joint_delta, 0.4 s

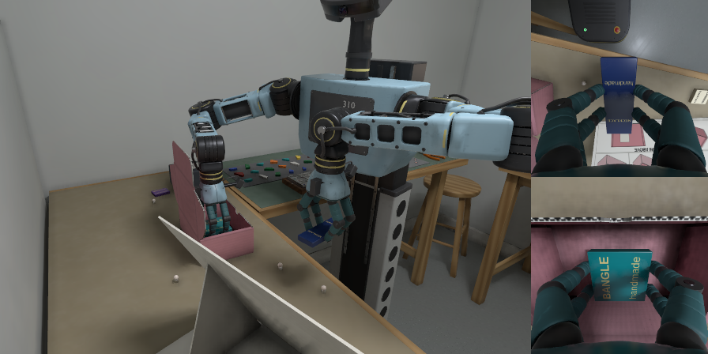R joints 65 54 -79 119 72 -89 -11, 399 -180 46, 0 0 -100, 26 97 0, 71, tips 19 -43 131, 19 44 131, -19 44 131, -19 -43 131. L joints 104 53 -100 135 96 -85 -9, 329 142 151, 0 0 -100, 0 100 0, 34, tips 18 24 130, 19 -26 130, -19 -26 130, -19 25 130. Torso joints 670. Base. Camera 855 528 521, -63 -69 -37, -74 67 1

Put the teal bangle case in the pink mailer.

R474494482484465532496485t500518499i500471496m500472496r500528496 L500500500500500500500485t500478492i500541478m500540479r500461480 B500500500
